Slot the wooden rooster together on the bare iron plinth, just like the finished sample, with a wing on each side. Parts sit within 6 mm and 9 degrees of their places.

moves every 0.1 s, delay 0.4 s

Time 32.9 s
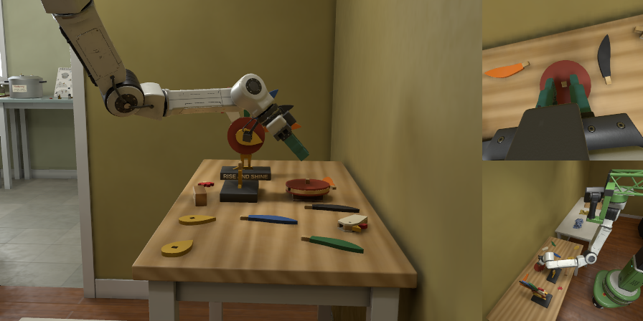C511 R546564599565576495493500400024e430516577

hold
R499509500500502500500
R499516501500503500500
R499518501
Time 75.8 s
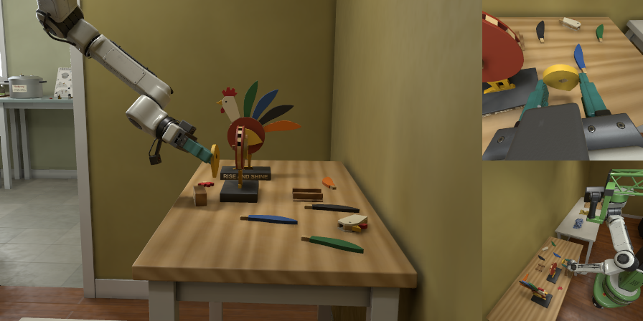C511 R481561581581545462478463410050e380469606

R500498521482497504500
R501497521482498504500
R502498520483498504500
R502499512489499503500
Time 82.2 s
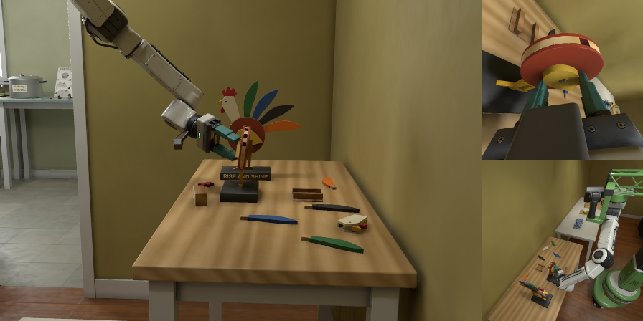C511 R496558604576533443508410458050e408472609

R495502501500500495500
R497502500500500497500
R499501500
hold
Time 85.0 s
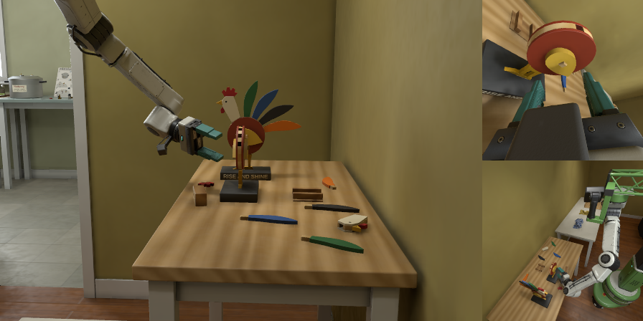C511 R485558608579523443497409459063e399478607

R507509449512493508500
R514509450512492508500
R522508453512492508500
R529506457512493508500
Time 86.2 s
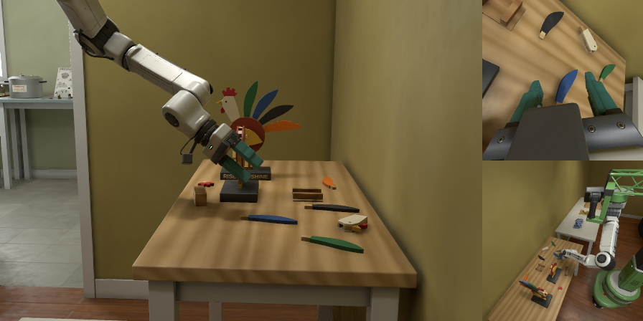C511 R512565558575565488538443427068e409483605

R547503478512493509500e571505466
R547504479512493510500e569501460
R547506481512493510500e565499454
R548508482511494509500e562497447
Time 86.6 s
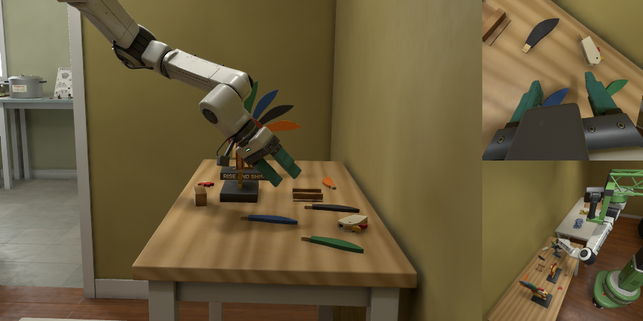C511 R532567548566575508552462424068e437489596

R546513483511494509500e555498441
R542517486511494509500e545504435
R529522490508496507500e527512444
R515523495505498504500
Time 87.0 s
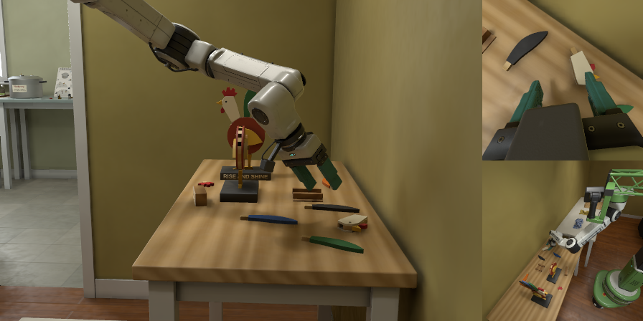C511 R553570540552581527564484425068e466489577

R506515500502499501500
R502505501
hold
R500500501500500500500
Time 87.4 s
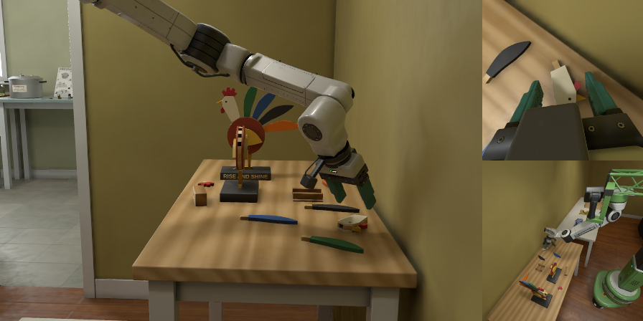C511 R565579535541582540569500428068e480493554

hold
hold
hold
hold
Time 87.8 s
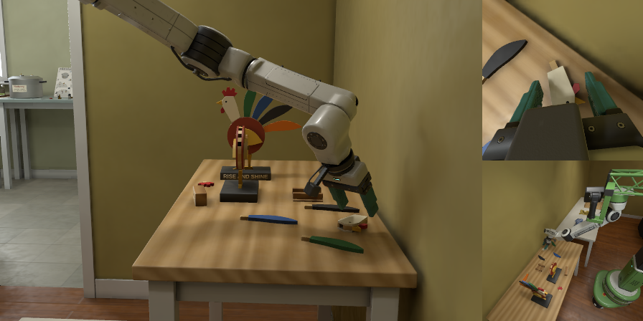C511 R566580535541582540570500428068e480493552

R499508500
R499516500
R499517500
R500512501
R500509500
R500506499
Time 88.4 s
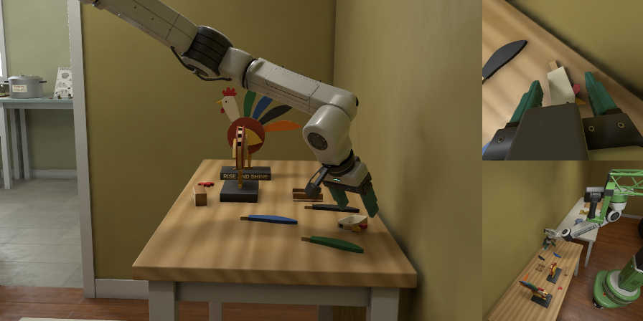C511 R566582535541582540570500428068e480495550

hold
hold
R500500500
hold
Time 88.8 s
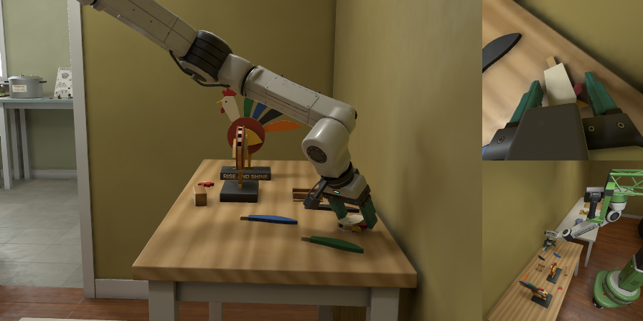C511 R566588535541582540570500428068e480496547

R500500500500500500460
R500499500500500500460
R500499500500500500460
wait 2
R500500500500500500460
R500500500500500500460
R500500500500500500490
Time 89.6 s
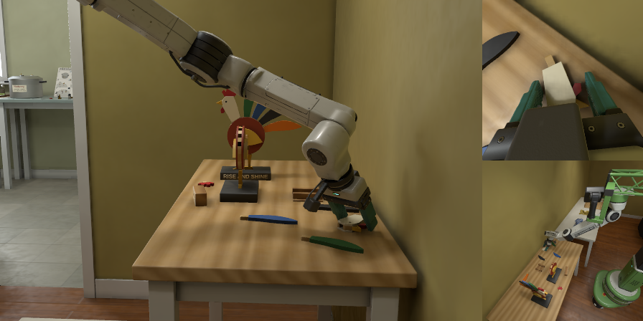C511 R566588535541582540570500428063e480496547

R499499500500500500490
R500494500500500500490
R500488500
R500482500
R499481500
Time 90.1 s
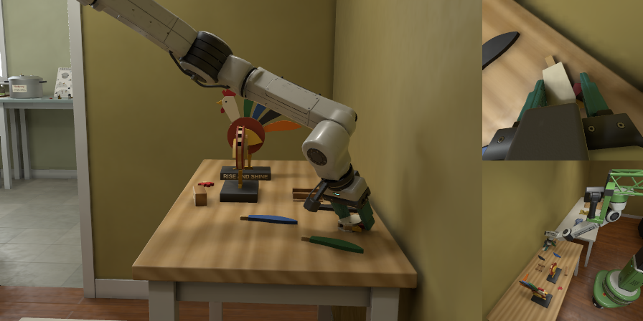C511 R566588535541582540570500428054e480497547

R499487500
hold
hold
hold
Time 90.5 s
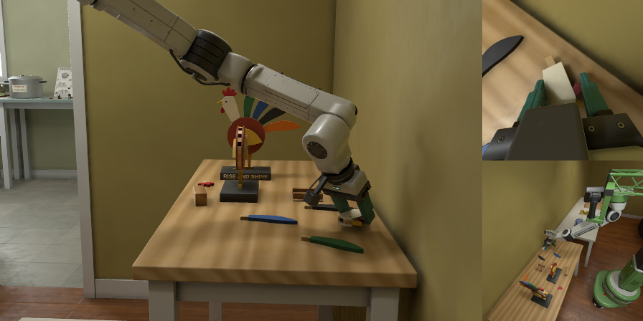C511 R566582535541582540570500428054e479494551

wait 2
R499488502499499499500e499494510
R497476505497497497500e496490522
R494472510493493494500
R491475512491490492500
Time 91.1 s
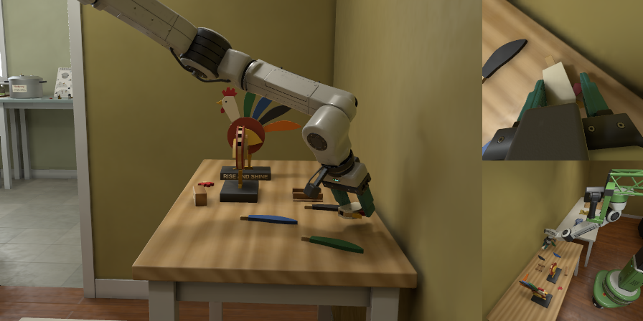C511 R566580535541582540570500428054e479494552

R489476514489488490500
R488478516489488490500
R487480518488488491500
R486482518488488491500e473504527
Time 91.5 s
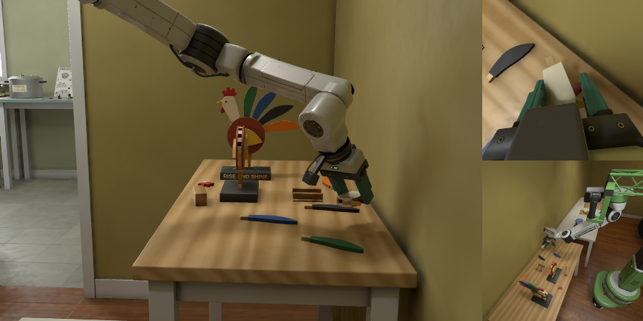C511 R564571538543582537574491434054e475492563

R485483519488488491500
R485483520488488491500
R485484520488488492500
R485485520488488492500
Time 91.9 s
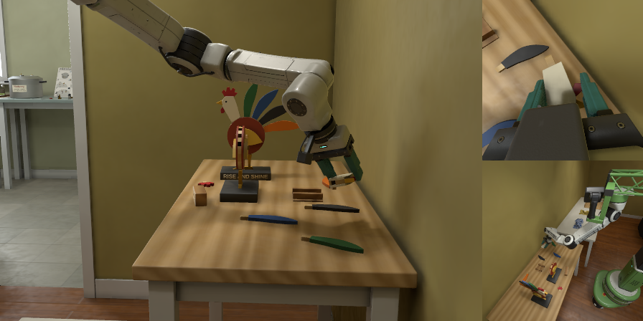C511 R559562545549581532582470451054e463494576

R485485520487489492500e467508515
R485485520486489493500
R484486521486489493500
R484486521487488493500
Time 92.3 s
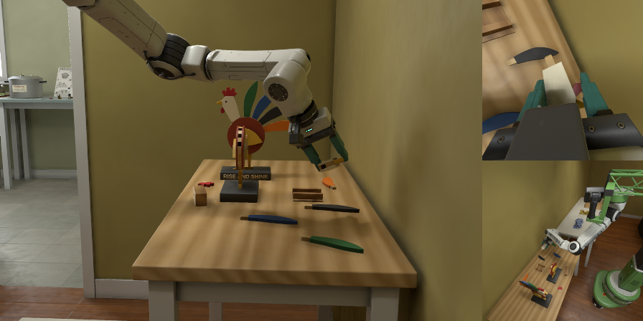C511 R552555553554580526584452473054e449498584

R484486521487488493500
R484487520486489494500e468509504
R484487521486489494500e469508503
R484487522485489494500e469508501
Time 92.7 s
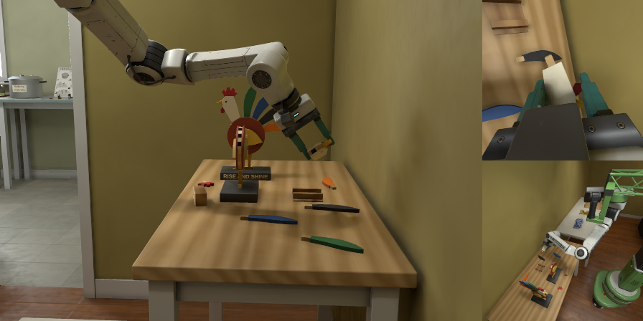C511 R545549562559578520580440498054e434502589

R484488521485490494500
R484489521485490495500
R483489521485489495500
R483489522485489495500
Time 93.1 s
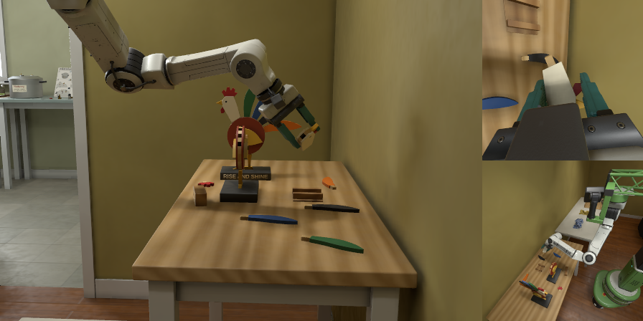C511 R538543571564576514572435524054e421506590

R483489522485490496500e477506495
R483490522485490496500e479504496
R483490522484490496500
R483491522484490496500
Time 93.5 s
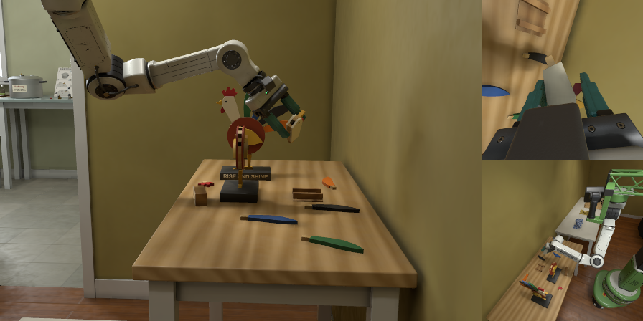C511 R531538580568573508561438549054e409511587

R483491523484491497500
R483492523484491497500
R482492523484490498500
R482493522483491498500e489502496
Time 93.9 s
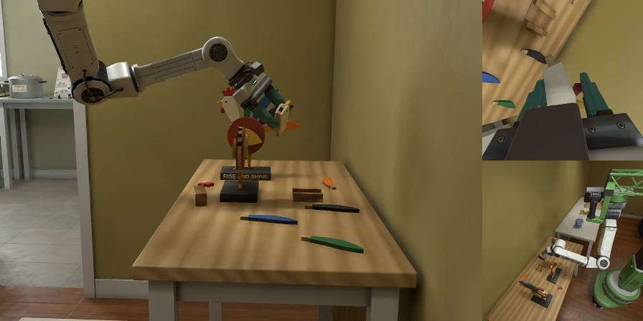C511 R524534590572570502548449571054e400513584

R483493522483491498500e490501497
R483493523484491498500e491501497
R482494522483491498500e493501498
R482495523483492499500
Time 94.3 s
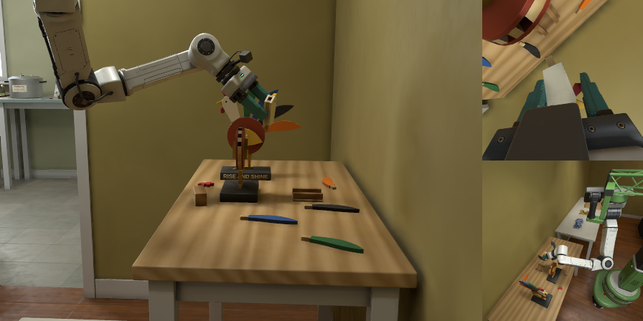C511 R516531599574567495535466587054e395515582

R482496523483492499500
R482497523483492499500
R482499523483492500500
R484502522483492500500
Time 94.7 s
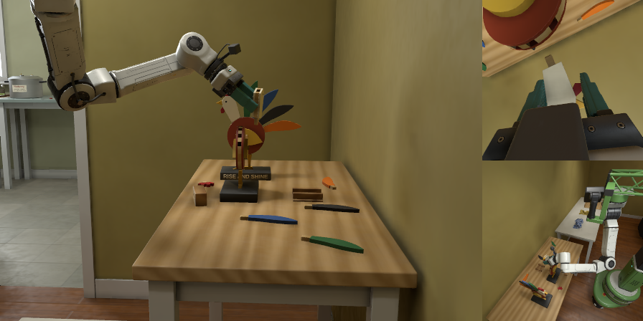C511 R508528609577562489522489597054e392515581

R490507515486494500500
R496511507490496500500
R500511502495497500500
R501508500498498500500
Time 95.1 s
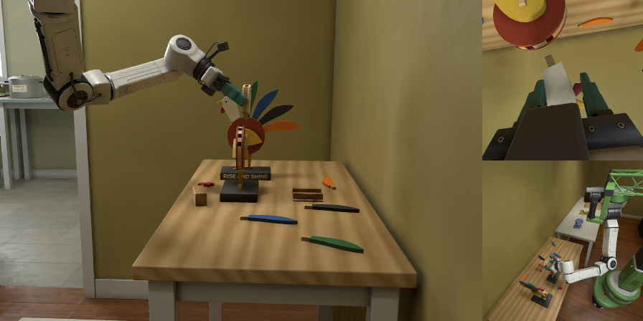C511 R501527619580558483511514598054e391515581

hold
hold
R500500500
hold
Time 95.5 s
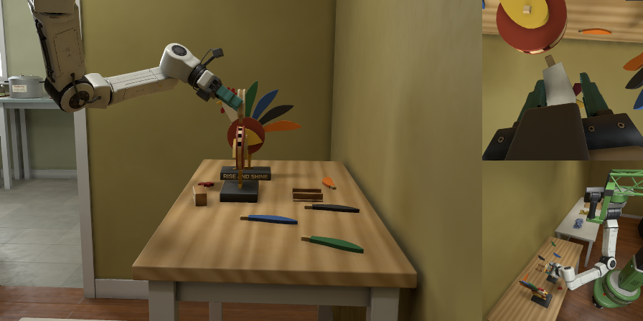C511 R499531622581555480505527596054e392516579

R500500500499500500500
R501502499499501501500e499497503
R502505498e500497502
R501506497
R500506496
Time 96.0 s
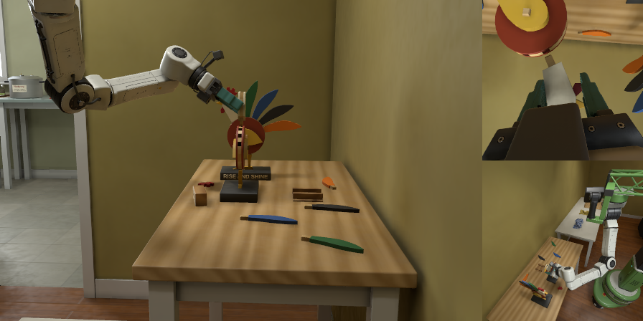C511 R499532622581555480505528596054e392516579

R499506496499500500500
R499506496
R500507495499500500500
R500507495498500500500
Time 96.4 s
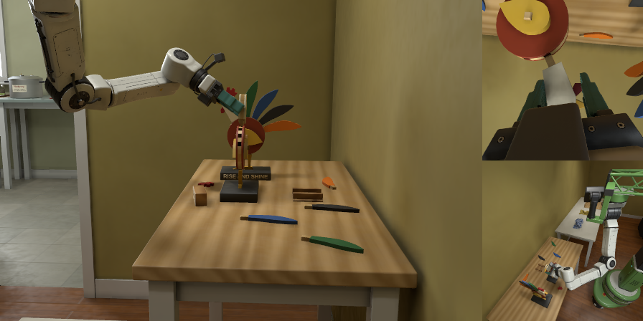C511 R500535621580556479505528596054e392516579

R499506497
R499504498498499500500
R499502499
hold
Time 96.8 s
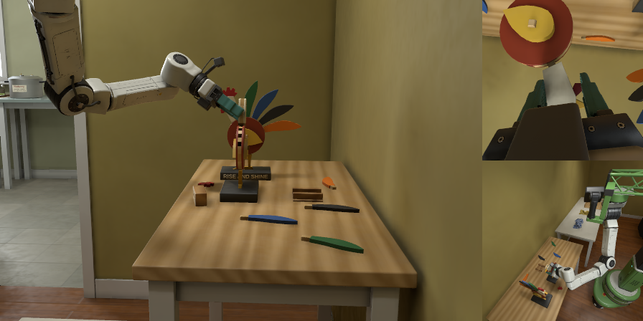C511 R500538619580555478505530595054e392518577

hold
hold
R500500499500501500513
hold
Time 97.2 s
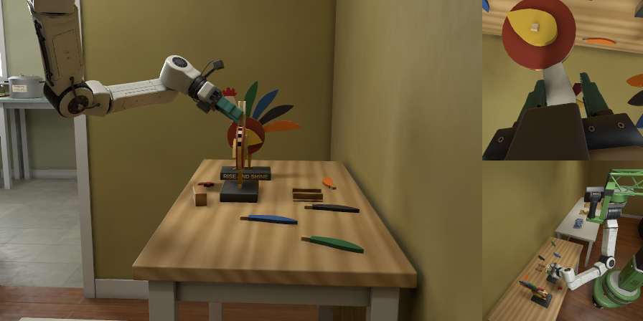C511 R499538619581555478504532595054e392519576

hold
hold
hold
hold
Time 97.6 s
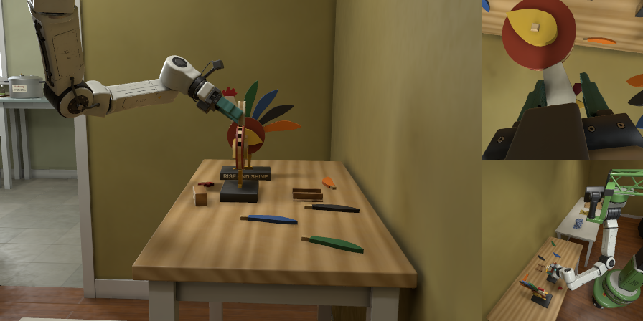C511 R499538619581554477505532595055e392519576

R497499501
R492497502
R484494503
R476492504
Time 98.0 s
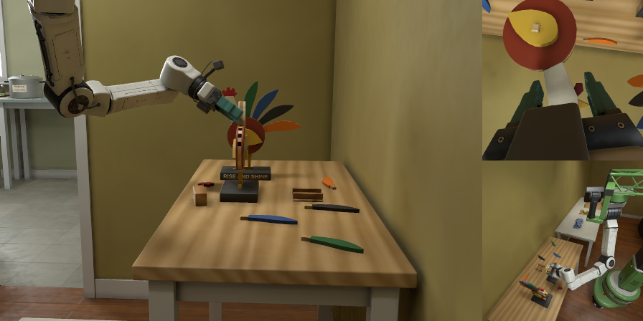C511 R499539619581555477505532595067e392519576

R478493503e485499497
R488496502e491499500
hold
hold
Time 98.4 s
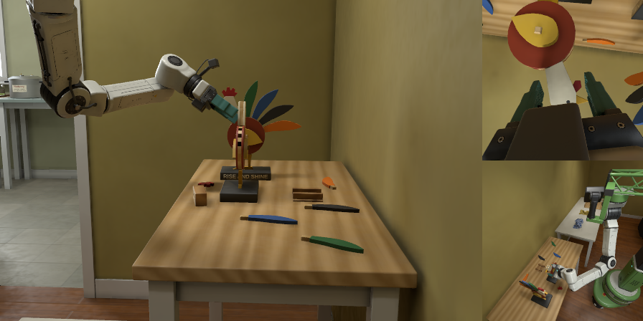C511 R493537620581555477505532595067e389519575

hold
R499498491504501501479
R499497482509503502500
R498496473513506504500
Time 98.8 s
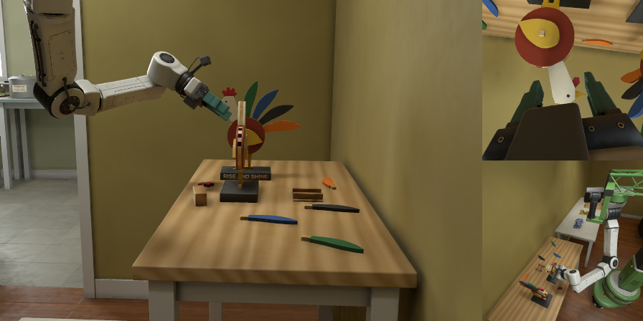C511 R490536620581555477505532595067e387519575

R498496468516508505500e489503490
R497496464516509505500e488502490
R497496464516509505500e490502491
R498497464516510506500e492501495
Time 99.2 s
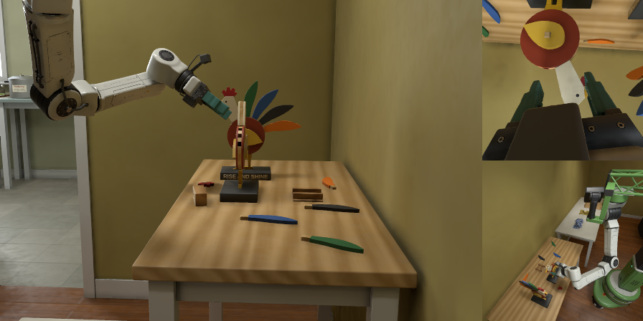C511 R489535614578560480509521597067e385521571

R498497464516510507500e493499499
R499497464515510507500e494497502
R500499464515511507500e497495506
R503501465514512507500e502494510
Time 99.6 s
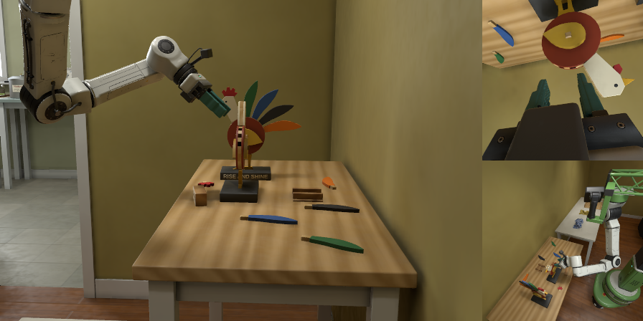C511 R489533598570570487521498598046e380521567

R507504466514512507500e508494513
R513508469514512507500e516494517
R517512473513512508500
R522516481513512508500
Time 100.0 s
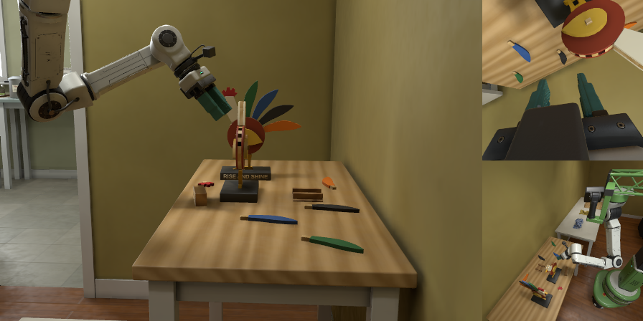C511 R489533583561579493537479590046e379520569

R525519488513513508500
R527521495512513508500
R527521501511513509500e539486520
R527522504511513509500e540483520
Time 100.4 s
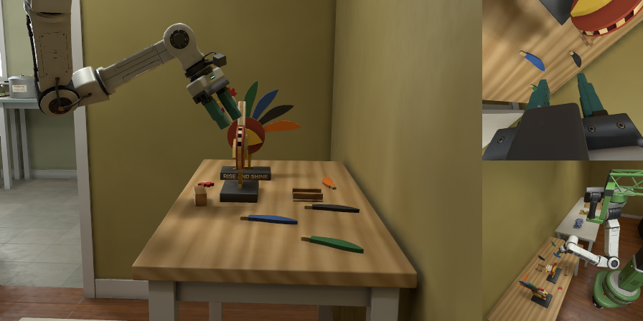C511 R496538572551586500555467577046e389517577

R528521506511513509500
R528521506510513509500
R529520506510514510500
R529519506509514510500
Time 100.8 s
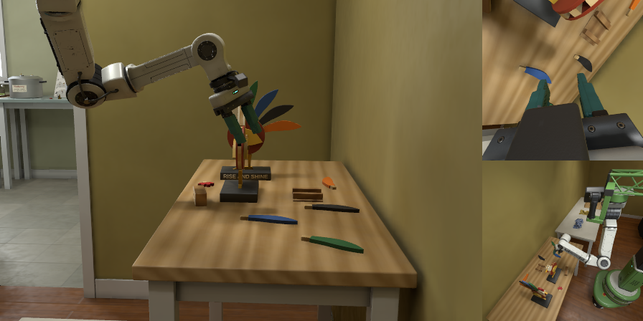C511 R508547571540592506573464558046e405512586

R530517506509514510500e546480504
R530515506508514510500
R531514506508514511500
R531513506507515511500
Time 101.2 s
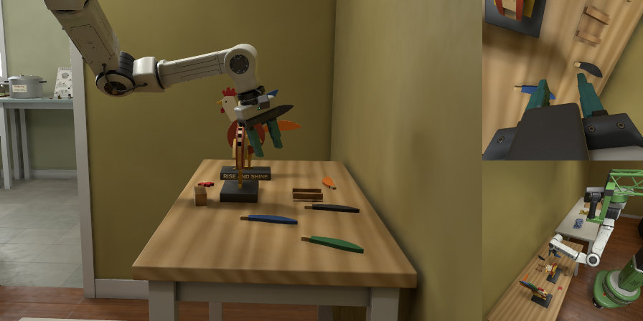C511 R520556574527595513588470536046e424505590

R531513506506515511500
R528516506506514512500
R525521505506513511500
R516523503504511508500
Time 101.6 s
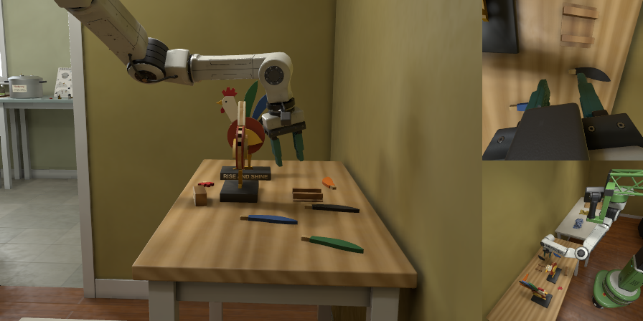C511 R534563577515597520598482513046e445497588

R508522502502507505500
R502514501501503503500
R500505500
hold
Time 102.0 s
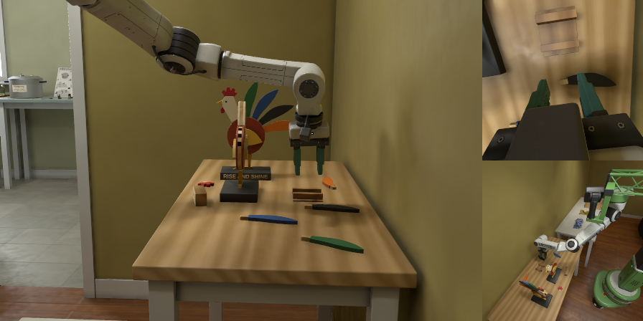C511 R544571579504597525600498493046e463492578

hold
hold
B502506500
B504517500
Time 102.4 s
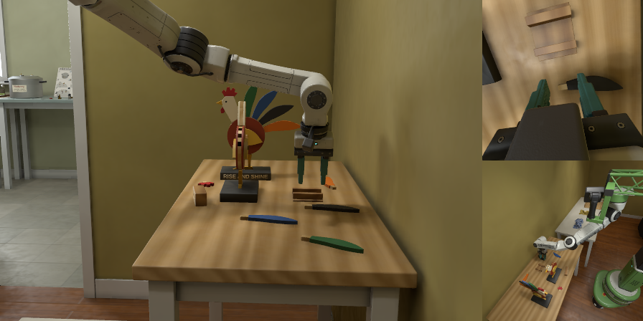C511 R545575579502597526600501491046e465493575

B507529500
B510538500
B512546500
B514553500
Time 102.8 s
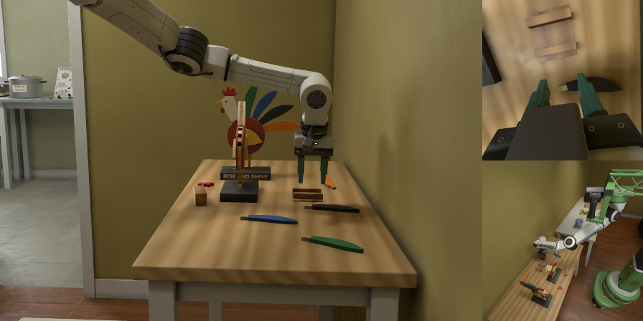C511 R546575582502597526600501491046e466493578

B515558500
B516560500
B516559500
B514556501
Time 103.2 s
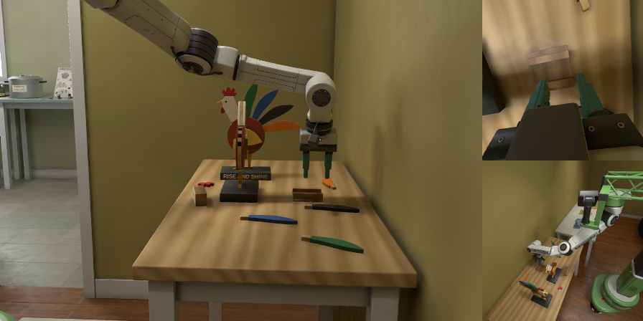C511 R552575602502597526600501491046e472493598

B513551501
B511544500
B509534500
B506523500
